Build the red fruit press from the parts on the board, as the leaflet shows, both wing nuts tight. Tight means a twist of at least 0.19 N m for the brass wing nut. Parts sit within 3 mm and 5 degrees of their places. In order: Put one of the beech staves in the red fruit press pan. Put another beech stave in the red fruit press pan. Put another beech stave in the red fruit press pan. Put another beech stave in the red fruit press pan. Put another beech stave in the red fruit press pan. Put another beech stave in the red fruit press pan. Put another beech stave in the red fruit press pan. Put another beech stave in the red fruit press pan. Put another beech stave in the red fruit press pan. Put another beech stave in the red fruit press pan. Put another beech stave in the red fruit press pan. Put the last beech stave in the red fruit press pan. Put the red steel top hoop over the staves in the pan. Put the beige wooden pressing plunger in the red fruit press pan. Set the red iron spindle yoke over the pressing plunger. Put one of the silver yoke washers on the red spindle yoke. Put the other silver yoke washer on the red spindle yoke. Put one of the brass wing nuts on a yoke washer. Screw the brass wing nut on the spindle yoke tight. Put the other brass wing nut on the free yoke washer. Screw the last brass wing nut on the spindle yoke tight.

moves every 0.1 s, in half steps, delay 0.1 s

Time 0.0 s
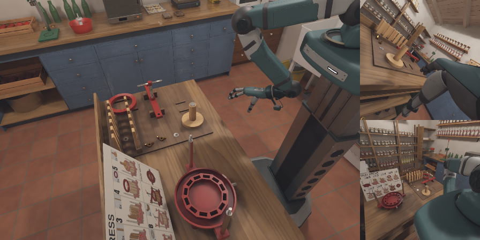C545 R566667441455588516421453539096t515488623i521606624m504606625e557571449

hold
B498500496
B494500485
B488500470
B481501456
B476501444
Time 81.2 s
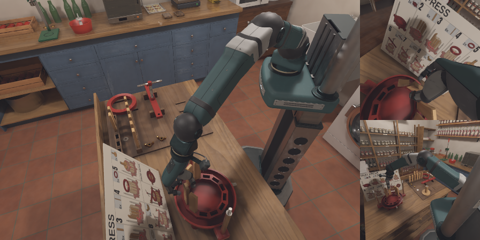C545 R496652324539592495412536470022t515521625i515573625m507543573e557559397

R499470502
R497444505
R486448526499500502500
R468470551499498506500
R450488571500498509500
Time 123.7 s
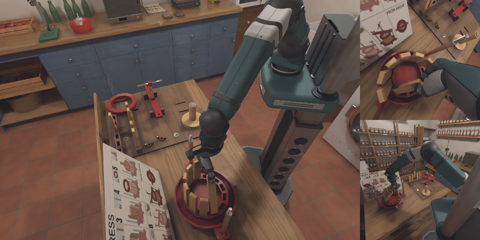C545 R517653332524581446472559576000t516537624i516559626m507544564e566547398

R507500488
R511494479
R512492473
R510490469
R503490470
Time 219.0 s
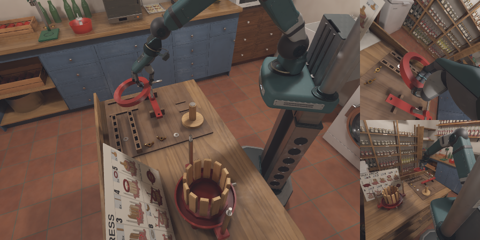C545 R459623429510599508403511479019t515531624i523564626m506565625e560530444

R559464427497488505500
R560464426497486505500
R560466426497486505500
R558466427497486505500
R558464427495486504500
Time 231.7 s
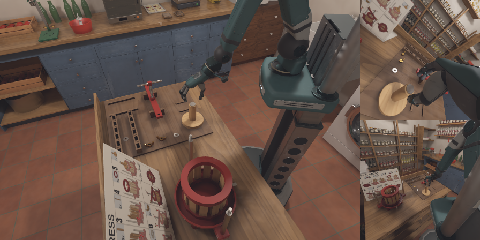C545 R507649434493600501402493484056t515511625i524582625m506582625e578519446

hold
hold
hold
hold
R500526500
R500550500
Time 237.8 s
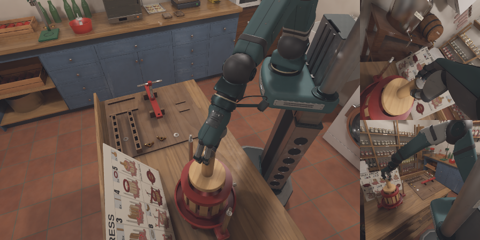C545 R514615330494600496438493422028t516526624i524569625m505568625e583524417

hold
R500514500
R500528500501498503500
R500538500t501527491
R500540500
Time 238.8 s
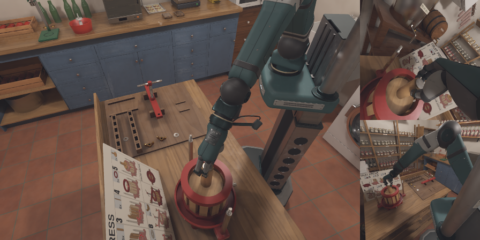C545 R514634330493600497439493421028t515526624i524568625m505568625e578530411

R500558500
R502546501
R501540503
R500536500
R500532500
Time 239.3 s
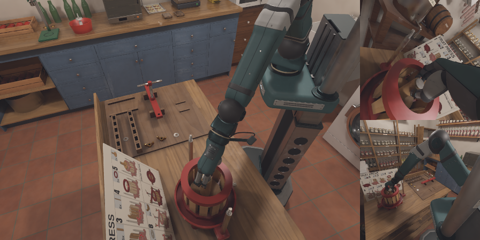C545 R514650331493600496439493421028t515526624i524568625m505568625e572537405

R502520501
hold
hold
hold
R500500500t500521494i499489497m500489496
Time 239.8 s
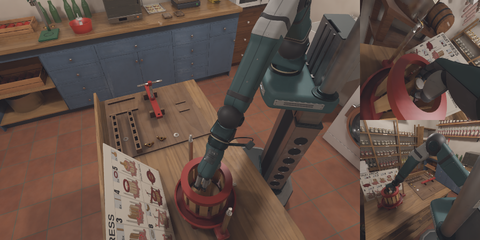C545 R514655330493600496439493421028t515526624i524568625m505568625e571539403

R500502500t500507499i500496499m500496499
Rt500499500i500501500m500501500
Rt500497500i500504500m500503500
Rt500496500i499505500m500505500
Rt500493500i499508500m500507500
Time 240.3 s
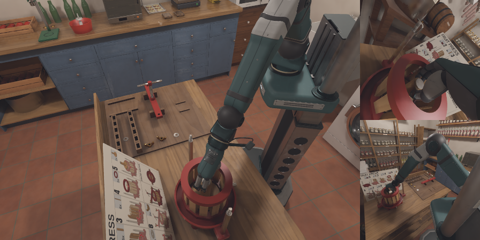C545 R514655330493600496439493421033t515523625i524571625m505570626e571539403

Rt500495500i500504500m501505500
Rt500497500
R499494502t500496500i501503500m501504500
R499470502t500493500i500507500m500508500
R502442501
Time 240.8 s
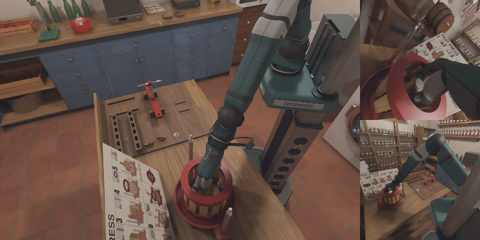C545 R514654331493600496439493421046t515516625i524577625m506578626e571539403

R504422505
R508420511
R526436532
R545456556
R555464575
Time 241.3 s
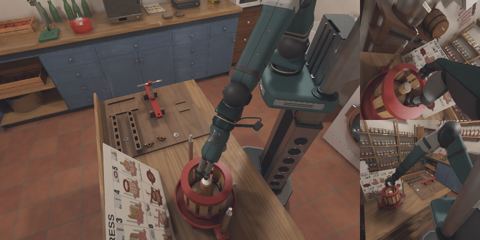C545 R518636335493600496439492421057t515511625i524583625m506584626e578529412

R555468584503500499500
R539474592507500499500
R518480598513502500500
R490486599519502499500
R466492597522502498500
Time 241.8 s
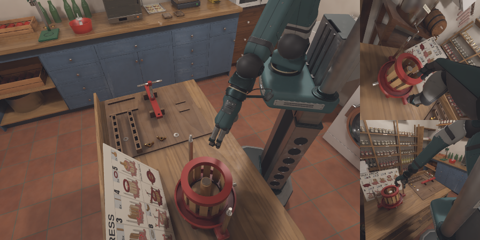C545 R528628359492600502438496421058t515511625i524583625m506584626e591518429

R448498592523500499500
R438502589524500497500
R432502588522500496500
R429504589523500494500
R428504591522498493500
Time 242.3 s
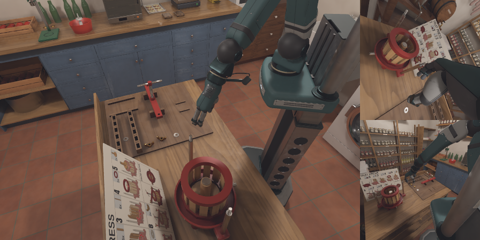C545 R514628383494597522438514423058t515511625i524583625m506584626e590517435

R428504591520498493500
R428504591520498493500
R428504591518496492500
R430504592517496489500
R430504592516496488500
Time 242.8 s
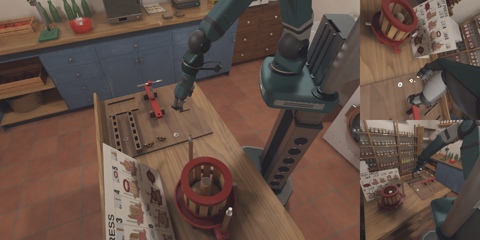C545 R496629407501592539442532425058t515511625i524583625m506584626e579520437

R430504592514494487500
R432504593514494487500
R433504591511492488500
R434504589509492487500
R434504589508490486500
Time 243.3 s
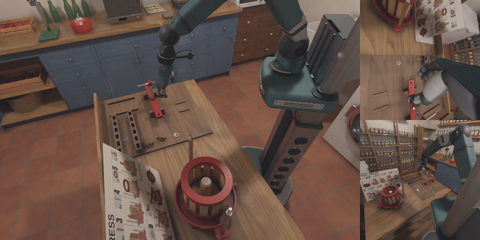C545 R479629431510586550451548427058t515511625i524583625m506584626e563528441

R434504589508490486500
R434502589506490485500
R435502588504488484500
R436504586503488486500
R440510581500488487500
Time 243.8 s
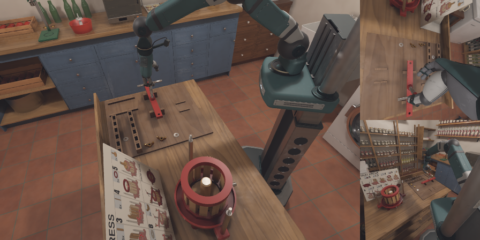C545 R461630454517581556467558426058t515511625i524583625m506584626e545543449

R457528559501490489500
R476542532
R492530511500498500500
hold
hold
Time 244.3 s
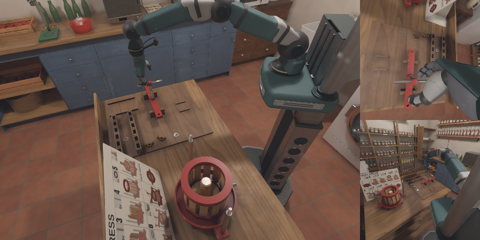C545 R453637465519580557475560424058t515511625i524583625m506584626e534561454

R498500499500500500500
R498500499
hold
hold
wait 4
R500524500
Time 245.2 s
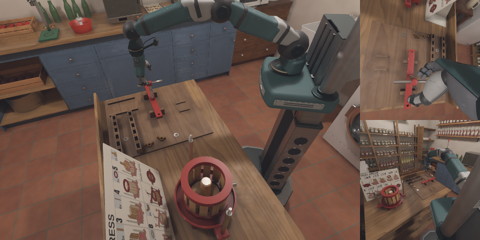C545 R453637465519580557475560424058t515511625i524583625m506584626e534561454

R497550501
R497556501500506500500
R497546501500514500500
R499540502500522500500
R496532503500526500500
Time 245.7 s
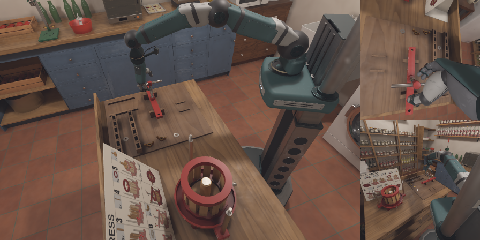C545 R453647465522580556471560426058t515511625i524583625m506584626e532566455

R497520501500518500500
hold
hold
hold
Rt500508500i500494500m500494500
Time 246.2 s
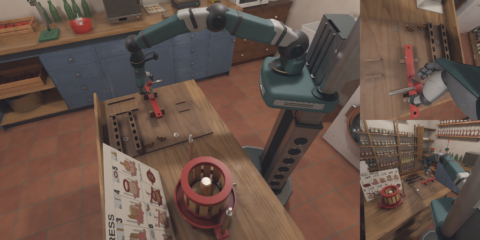C545 R453652465529580553462560430058t515511625i524583625m506584626e531569455

Rt500514500i500488500m500488500
Ri500488500m500487500
Rt500511500i500488500m500487500
Rt500511500i500488500m500487500
Rt500499500i500493500m500494500
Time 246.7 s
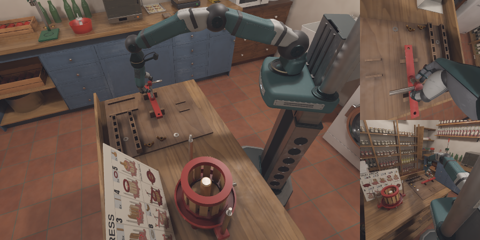C545 R453652465529580553462560430032t515523625i524570625m506570626e531569455

Rt501505498i500500499m500500498
Rt502514495i499499498m500497496
Rt503524492i499494497m500493495
Rt502523493
Rt502521494i499492498m500489497
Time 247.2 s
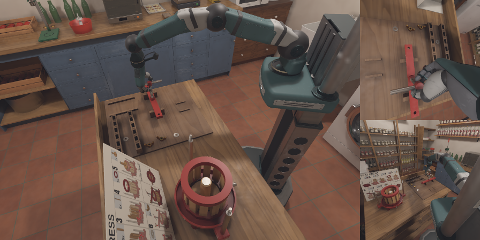C545 R453652466529580553462560430022t515528623i523564624m506566624e531569455

Rm499488496
hold
Rt503520494
hold
hold
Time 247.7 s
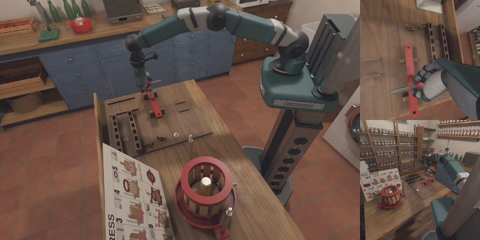C545 R452651466528580553461560430019t514530623i524564624m505564624e531569455

R504494497
R504486497i498491497
R501480498
R501476498i497485495m501490496
R501468498i497482494m501492497
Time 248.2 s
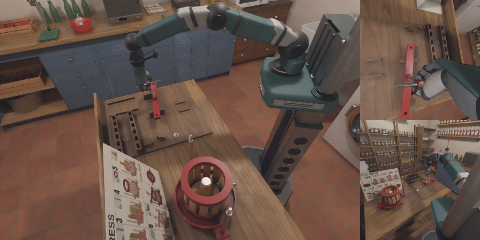C545 R453650466529580553462560430013t516536622i524567625m505561623e531568455

R500462500
R499464497
hold
hold
hold
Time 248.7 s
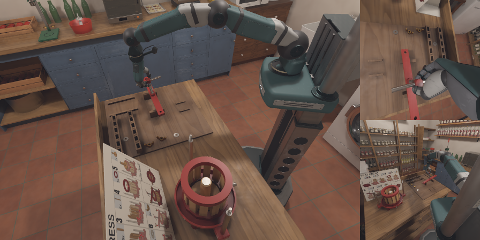C545 R452644465529580553462560430013t516535623i524565625m506562624e532566455

hold
Rt500514495i498484495m500490496
R503490499
R505490498
hold
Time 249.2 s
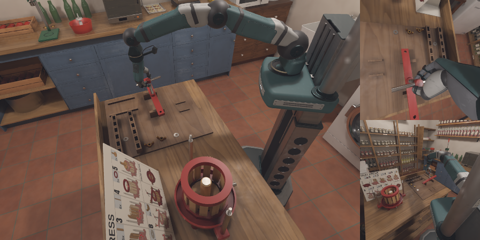C545 R452644465529580553462560430013t516535623i525565625m506561624e532566455

hold
hold
R501468498
R502444496t500516494i496483494m500489495
R511432483
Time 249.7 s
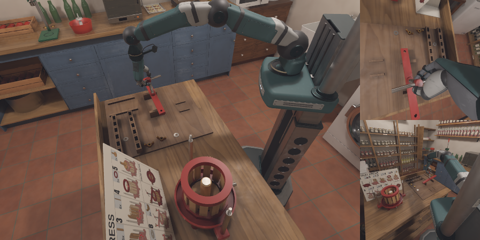C545 R452641465529580553462560430013t515535623i525565625m506562625e533565455

R524436468502502501500
R535440451
R545446438501500503500
R548450433501500503500
R547450434
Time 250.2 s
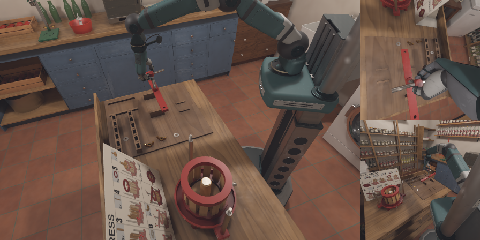C545 R460627454527580553460559430013t515535623i524565625m506561625e540550450

R545452433500500500500
R545452433501500503500
R547450434
R547450434499500502500
R547452434499498502500
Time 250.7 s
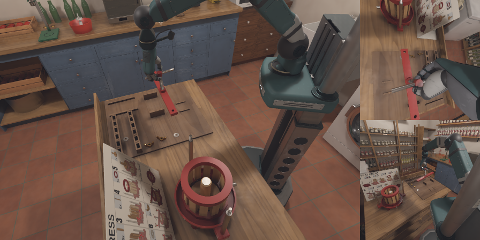C545 R473616436526581552459558430013t515535623i524565625m506561625e552536443

R547450434499498502500
R547450434499498502500
R547450434499498502500
R545452433499498502500
R543454432499496502500
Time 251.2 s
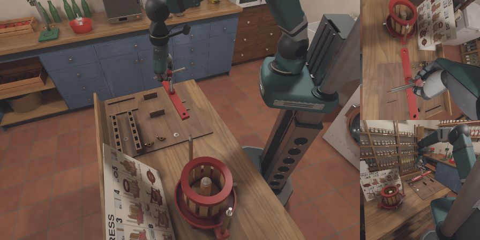C545 R485605418522583552459556428013t515535623i524565625m506561625e564527438

R542458430499496502500
R542462427499498502500
R538464425499498502500t501515495i497482494m500489494
R536468424498498504500
R533472422498498504500
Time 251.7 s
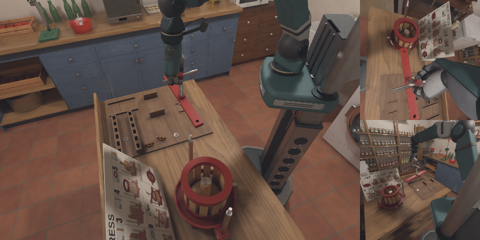C545 R495596399519584551461554426013t515535623i524565625m506561625e573523433

R531476421496498503500
R527480419
R525482420497500501500
R523484419496500503500
R523486419496502503500
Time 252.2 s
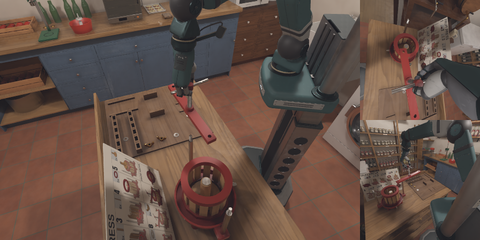C545 R503592377517586549461551424013t515535623i524564625m506561625e575524427

R523488419496502503500
R523488419495502502500
R523488419495502502500
R522486421495502502500
R520486420495504502500
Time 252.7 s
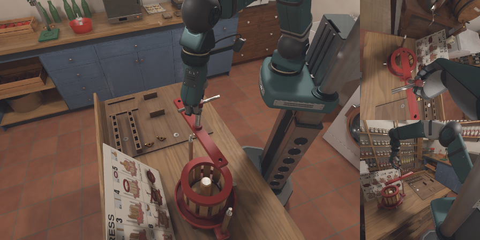C545 R509591355517588545459548422013t515535623i524564625m506561625e574528417

R520488420495504502500
R520488425495504502500
R519488431495504502500
R517500443496504500500
R511516458
